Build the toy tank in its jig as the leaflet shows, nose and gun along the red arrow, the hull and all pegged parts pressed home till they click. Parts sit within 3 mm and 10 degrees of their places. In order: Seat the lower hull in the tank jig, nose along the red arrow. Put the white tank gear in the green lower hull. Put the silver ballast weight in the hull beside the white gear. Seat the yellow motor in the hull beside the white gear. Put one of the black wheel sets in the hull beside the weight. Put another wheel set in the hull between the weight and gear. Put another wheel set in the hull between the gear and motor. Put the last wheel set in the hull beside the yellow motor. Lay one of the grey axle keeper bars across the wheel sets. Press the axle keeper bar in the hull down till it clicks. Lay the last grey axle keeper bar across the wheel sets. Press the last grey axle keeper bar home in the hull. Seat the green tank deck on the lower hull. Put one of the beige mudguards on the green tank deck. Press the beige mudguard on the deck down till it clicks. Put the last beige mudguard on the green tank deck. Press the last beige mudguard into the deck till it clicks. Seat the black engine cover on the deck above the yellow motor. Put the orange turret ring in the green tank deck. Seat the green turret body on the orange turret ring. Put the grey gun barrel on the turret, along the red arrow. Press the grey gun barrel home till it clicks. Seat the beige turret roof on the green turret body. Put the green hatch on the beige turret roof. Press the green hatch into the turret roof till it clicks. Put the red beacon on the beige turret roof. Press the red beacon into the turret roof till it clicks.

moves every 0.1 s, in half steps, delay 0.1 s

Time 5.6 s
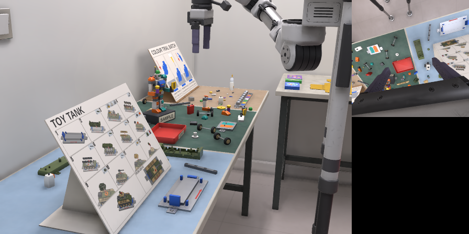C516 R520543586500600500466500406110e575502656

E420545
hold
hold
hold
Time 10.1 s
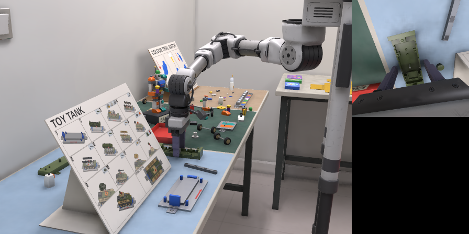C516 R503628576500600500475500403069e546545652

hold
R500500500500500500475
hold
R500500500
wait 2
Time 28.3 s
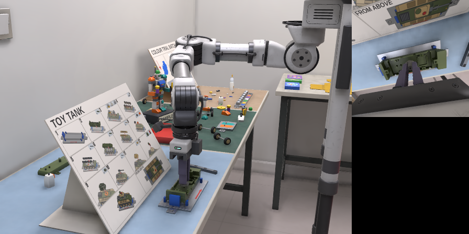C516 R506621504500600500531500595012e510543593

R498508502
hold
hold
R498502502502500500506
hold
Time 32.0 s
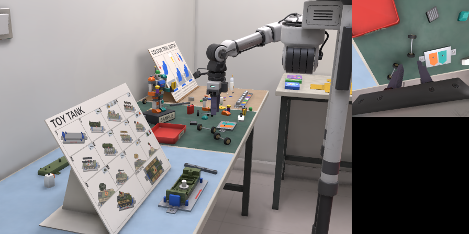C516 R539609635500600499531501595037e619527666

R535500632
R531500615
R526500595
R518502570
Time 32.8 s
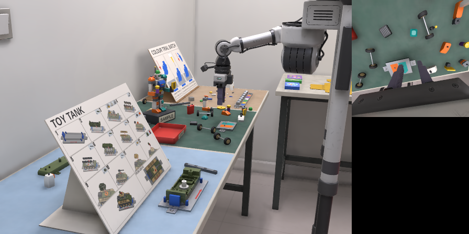C516 R547609670500600500531500595037e635528661

R500500502
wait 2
B503498500
B512493500
B525485500
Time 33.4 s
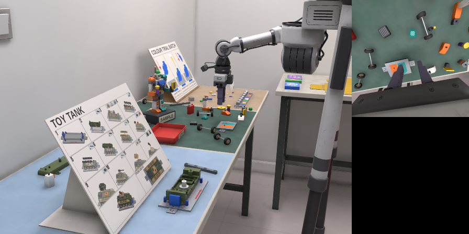C516 R547609671500600500531500595037e635528661

B538478500
B548472500
B554469500
B556467500
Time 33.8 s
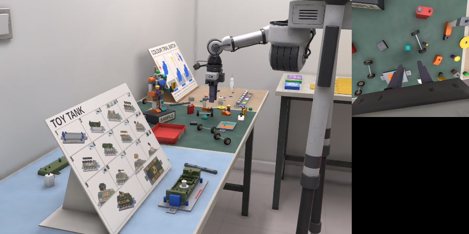C516 R538609682500600500531500595037e626528673

B553469500
B547472500
B537479500
B525486500
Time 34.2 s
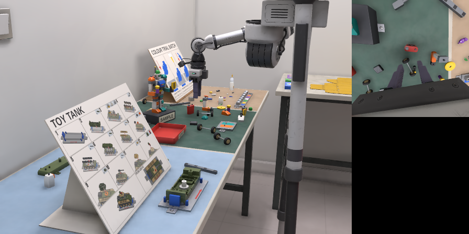C516 R522609702500600500531500595037e610528692

hold
hold
hold
hold
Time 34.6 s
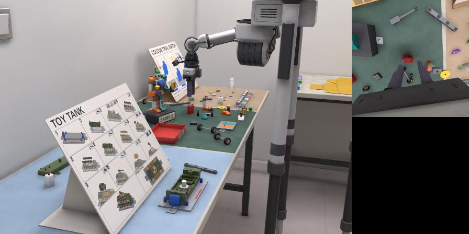C516 R517609707500600500531500595037e605528697

hold
hold
hold
R502500514500494500500
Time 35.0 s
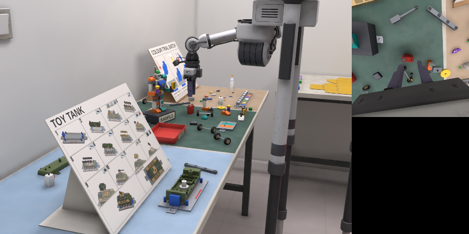C516 R517609707500600500531500595037e605528697

R502500530500488500500
R504500556500476500500
R505498578500466500500
R506500602500458500500
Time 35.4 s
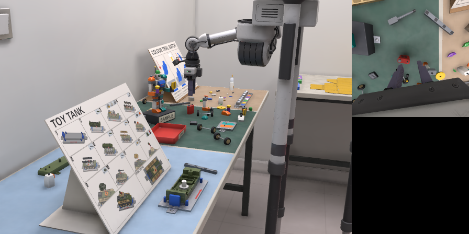C516 R518609712500600500523500597037e605529697

R506500612500452500500
R507500618500450500500
R507498618502450500500
R508498616502452502500
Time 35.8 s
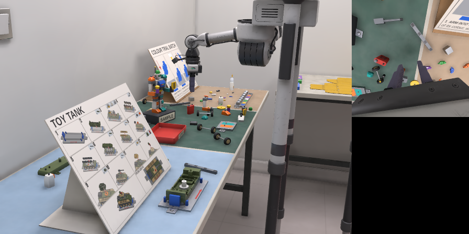C516 R519609734500600499492501600037e601533700

R507500608502454502500
R505510592502460500500
R502520572502468500500
R502528544502480500500
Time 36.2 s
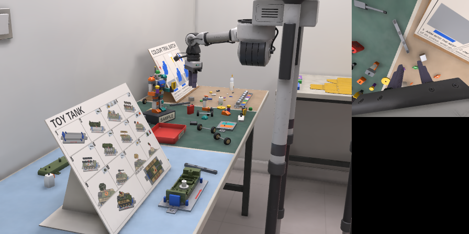C516 R520610755500600499462500592037e593537703

R501532522502490500500
R499526508
R498518502
R500508502
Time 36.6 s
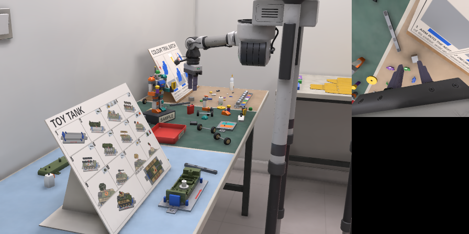C516 R520615761500600500453500588037e589541704

hold
hold
R500500500
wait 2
R501510506
R504520514500498500500
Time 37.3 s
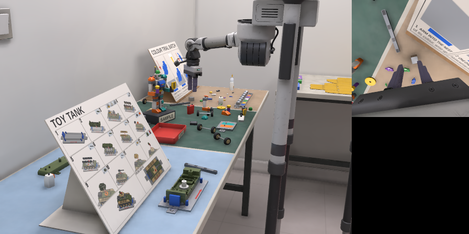C516 R520616762500600500453500588037e589542704

R505536521500496500500
R503544524500496500500
R502544516
R501532506
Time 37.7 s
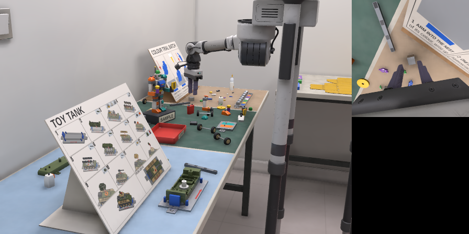C516 R521622765500600500452500588037e586546705

R500518502
hold
hold
R500498500500500500479
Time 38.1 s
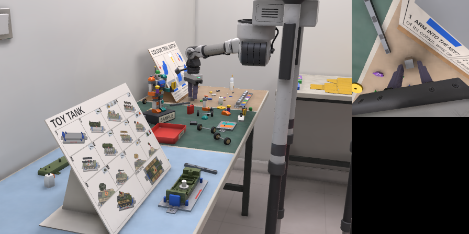C516 R521627766500600500451500587037e585548705

hold
R500500500
hold
hold
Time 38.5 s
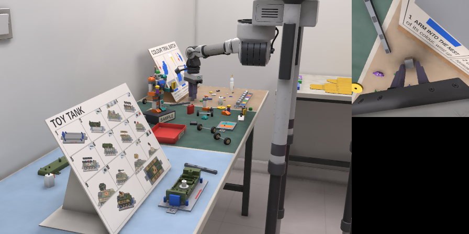C516 R521627766500600500451500587021e585548705

hold
R500502500500500500493
R500502500500500500504
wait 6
R500484498
R500462498
R499426496
